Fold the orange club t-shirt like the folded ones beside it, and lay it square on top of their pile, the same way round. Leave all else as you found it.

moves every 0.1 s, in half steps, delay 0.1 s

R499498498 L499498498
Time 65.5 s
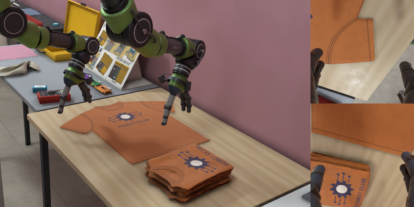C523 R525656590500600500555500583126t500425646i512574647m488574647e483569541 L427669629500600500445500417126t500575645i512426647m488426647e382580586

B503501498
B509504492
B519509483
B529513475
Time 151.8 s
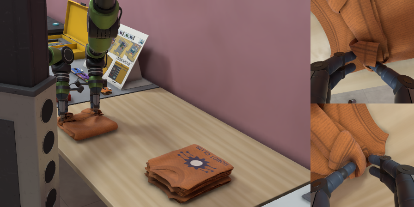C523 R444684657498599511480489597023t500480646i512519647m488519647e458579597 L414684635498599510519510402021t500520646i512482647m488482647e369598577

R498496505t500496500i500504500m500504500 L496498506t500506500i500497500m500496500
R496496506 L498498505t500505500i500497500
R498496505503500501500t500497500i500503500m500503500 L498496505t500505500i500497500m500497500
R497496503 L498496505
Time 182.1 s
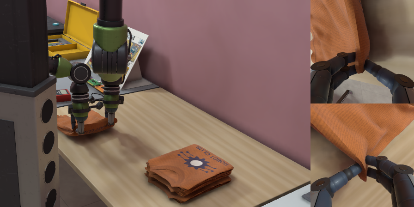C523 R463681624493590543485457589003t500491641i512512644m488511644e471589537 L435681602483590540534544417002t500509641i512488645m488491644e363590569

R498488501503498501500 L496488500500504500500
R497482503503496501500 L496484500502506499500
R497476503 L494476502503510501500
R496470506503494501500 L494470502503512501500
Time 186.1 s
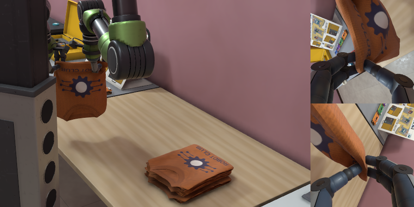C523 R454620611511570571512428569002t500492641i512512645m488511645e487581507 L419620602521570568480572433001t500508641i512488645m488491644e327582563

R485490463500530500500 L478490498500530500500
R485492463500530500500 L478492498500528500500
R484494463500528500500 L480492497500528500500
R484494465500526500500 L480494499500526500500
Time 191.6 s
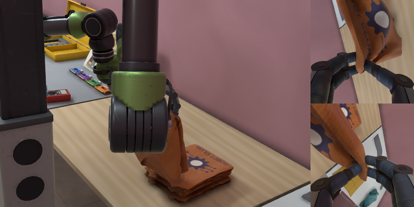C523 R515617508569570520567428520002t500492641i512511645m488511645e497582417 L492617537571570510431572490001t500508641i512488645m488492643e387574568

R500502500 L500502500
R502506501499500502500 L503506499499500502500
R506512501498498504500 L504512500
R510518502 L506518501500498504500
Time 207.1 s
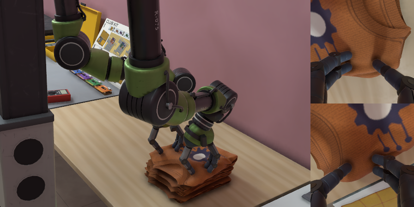C523 R542670526514599505595485529034t500473645i512525647m488525647e501589462 L518671556517598506406518471034t500526646i512474647m488475647e443589547

R490500493 L494500495
R490498493 L492500494
R490498493 L492500494
R490498493 L492500494
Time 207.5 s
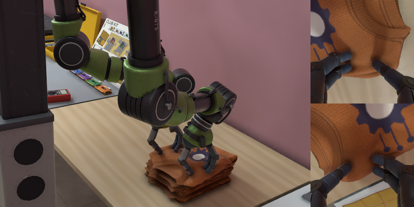C523 R541670525514599504595485529035t500473645i512525647m488525647e500589462 L518671556517598505406518471033t500525645i512474647m488475647e442589547

R492500494 L494498495t500502500
R494496495 L493494497
R495490496501500498500 L495490497501500498500
R497482497503500495500 L496482500502500496500
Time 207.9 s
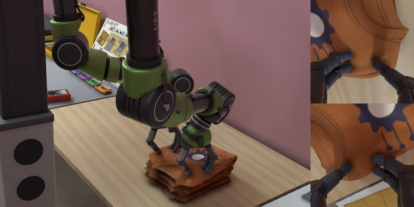C523 R540670524514599504595485529035t500473645i512525647m488525647e499589461 L517671555517598505406518471034t500526645i512474647m488475647e441589547

R497476497503500493500 L496476500503500495500
R499474497502500490500 L497472503502500492500
R500476496502500490500 L494476504502496492500t500499500
R505484489502496492500 L489482510503486495500
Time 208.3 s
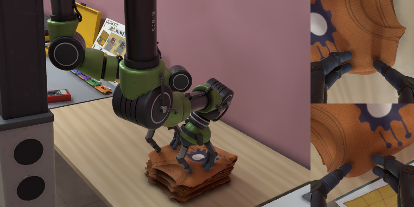C523 R540667524517598506594482528035t500473645i512525647m488525647e497589458 L516668555520598506406521471035t500527645i512474647m488475647e438590547

R514490480502494496500 L484488519502474496500
R524494472501492498500 L478492529502464496500
R527498466500492500500 L472496538501460498500
R528498464499490502500 L471498539501458498500
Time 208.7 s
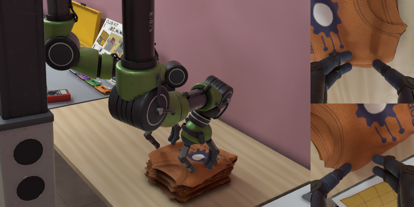C523 R542665522520598507593479531035t500473645i512525647m488525647e496590456 L515665558522597509411524461034t500526645i512474647m488475647e435590546

R524500467498490504500 L474500537500460500500
R522506471497492505500 L476508533499460502500
R521510474497494505500 L479514530498462504500
R519516478497494507500 L481520527496464505500
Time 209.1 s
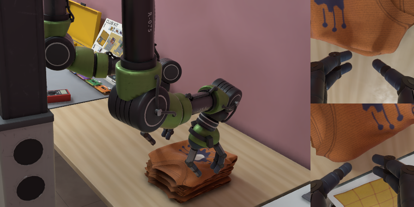C523 R546665516518598508591480536035t500473645i512525647m488525647e496590456 L510666564519597514422524442034t500526645i512474647m488475647e431590546

R517518482497494507500 L485522524496468505500
R513518486497494505500 L487522518497474503500
R510514489498496504500 L491516514499482502500
R503508493 L493510506
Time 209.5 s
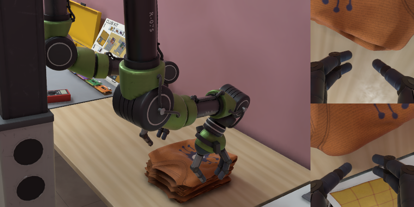C523 R549668513514599507591485539035t500473645i512525647m488525647e498589458 L508669568514598515433520428034t500526645i512474647m488475647e432590546

L497504503500494500500
hold
hold
hold
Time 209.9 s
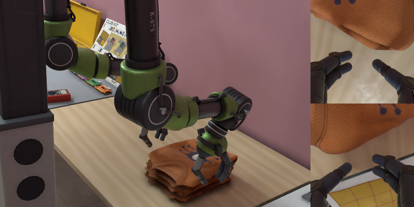C523 R550669513513599506591485540035t500473645i512525647m488525647e499589458 L507671569513598515437520425034t500526645i512474647m488475647e433590546

hold
hold
R500500500
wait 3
R498502499499500502500 L499502497499500502500
R496506498 L499506497497500503500
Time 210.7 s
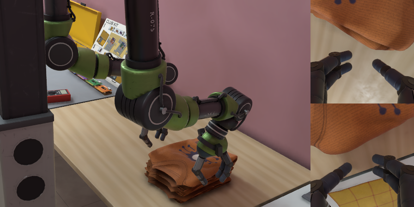C523 R550669513513599506591485540035t500473645i512525647m488525647e499589458 L507671569513598515437520425034t500526645i512474647m488475647e433590546

R496510498498500504500 L500512496496500505500
R496512500497500505500 L500516496493500506500
R496514500497500507500 L500516496492500507500
R494514499495500506500 L500516496492500507500
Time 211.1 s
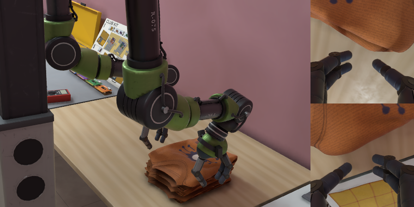C523 R550671513511599505591488540035t500473645i512525647m488525647e500589459 L507673569510599513436516425034t500526645i512474647m488475647e434590546

R495514497 L499516497493500506500
R496510498498500504500 L499514497494500504500
R496506500498500504500 L500508496
R494502504 L502504492
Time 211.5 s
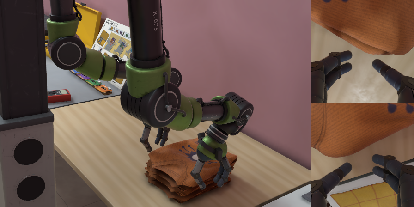C523 R549673513508600503591491540035t500473645i512525647m488525647e501589461 L507675568507599509436511424034t500526645i512474647m488475647e438590548

R490502507 L505500489
R490500508 L508498488
R489500510 L509498486
R490498513 L509498486
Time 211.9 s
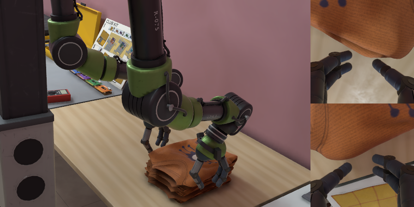C523 R548674514507600503591492540035t500473645i512525647m488525647e502589462 L508675567507599508436511424034t500526645i512474647m488475647e439590548

R490498513 L509498485
R490498513 L511498485
R488500512 L511498485
R488500512 L509498486
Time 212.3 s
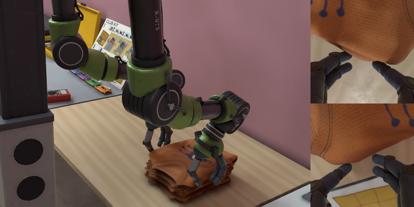C523 R547674516507600503591492540035t500473645i512525647m488525647e502589462 L510675564507599508436511424034t500526645i512474647m488475647e440589548

R490500508 L508498488
R493498506 L504500491
R498498499 L499500497
R503498493501500498500 L494498504
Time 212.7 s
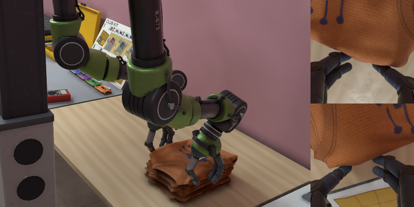C523 R545674517507600503591492540035t500473645i512525647m488525647e502589463 L511675563507599508436511424034t500526645i512474647m488475647e441589548

R509498485 L487496514
R515496478502500496500 L482496520503500499500
R517494473503500495500 L478494523503500497500
R517492473503498493500 L478492523506500496500
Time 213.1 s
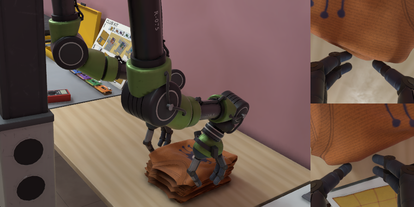C523 R547673515508600503591491540035t500473645i512525647m488525647e502589462 L510675565507599508436511424034t500526645i512474647m488475647e440589548

R514488474504500491500 L478488523507500494500
R515484476505500489500 L479484521508500493500
R512480475505500489500 L480478519508500493500
R511476476506500487500 L481474518510500492500
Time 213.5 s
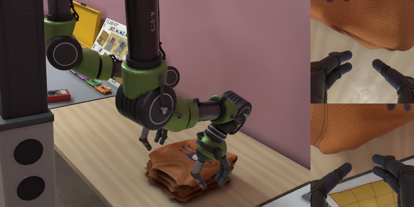C523 R550672511513599506591486540035t500473645i512525647m488525647e499589458 L507673569510599512436516424034t500526645i512474647m488475647e435590547

R510472478506500487500 L482470516510500492500
R507470479506500487500 L483468514510500493500
R506472483503500488500 L486470511507500494500
R504476486502500490500 L488476508506500496500
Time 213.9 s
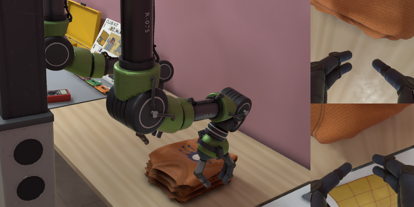C523 R552667508519598509589479540035t500473645i512525647m488525647e495590454 L504669572514598517437522425034t500526645i512474647m488475647e430589544

L494484504
hold
hold
hold
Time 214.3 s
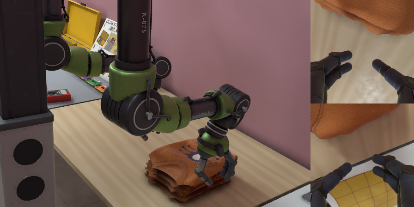C523 R552665507523597510589475539035t500473645i512525647m488525647e492590452 L503666573516597519438524426034t500526645i512474647m488475647e427589543

R498498499
hold
hold
R497496497t500496500i500504500m500504500 L496496500501502498500t500504500i500496500m500496500
R499492493503498499500t500488500i500513500m500513500 L493492501502502496500t500513500i500488500m500487500
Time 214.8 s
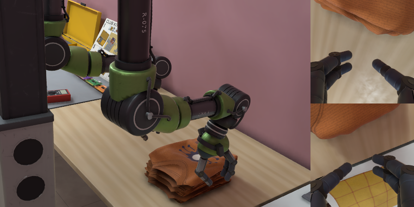C523 R552665507523597510589475539035t500473645i512525647m488525647e492590452 L503666573516597519437525426034t500526645i512474647m488475647e427589543

R501484487504498495500t500480500i500521500m500521500 L488484503504504495500t500520500i500480500m500479500
R501478483503496493500t500475500i500526500m500526500 L482478505507506494500t500525500i500475499m500474499
R500472476505496489500t500473500i500528500m500528500 L477470507508508493500t500527500i500473499m500472499
R497468472506494487500t500473500i500526500m500526500 L472468507509508491500t500527500i500472499m500472499
